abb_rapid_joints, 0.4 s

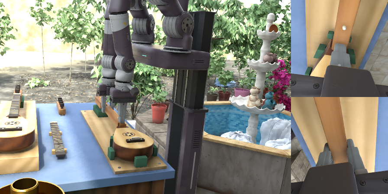R joints -42 47 37 95 -1 0 -45, 295 22 73, 0 0 -100, 100 -3 0, 29. L joints 13 43 35 114 0 -13 -104, 302 244 98, 0 0 -100, -100 3 0, 0. Torso joints 876. Base. Camera 663 1275 445, -39 -89 -22, -92 39 8
T_ROB_R: MoveAbsJ [-41.8,47.3,37.3,94.8,-1.5,0.3,-44.8], vmax, fine, tool0;
T_ROB_R: g_MoveTo 29.3;
T_ROB_L: MoveAbsJ [12.8,43.4,34.9,114.2,-0.3,-12.7,-103.9], vmax, fine, tool0;
T_ROB_L: g_MoveTo 0.0;
Set_torso [876.1];
Set_base [0.0,0.0,0.0];

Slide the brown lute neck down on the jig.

T_ROB_R: MoveAbsJ [-41.9,49.5,37.6,93.0,-1.2,-0.3,-45.0], vmax, fine, tool0;
T_ROB_R: g_MoveTo 19.2;
T_ROB_L: MoveAbsJ [12.5,46.9,35.7,111.2,0.4,-13.9,-104.4], vmax, fine, tool0;
Set_base [0.1,0.2,0.0];
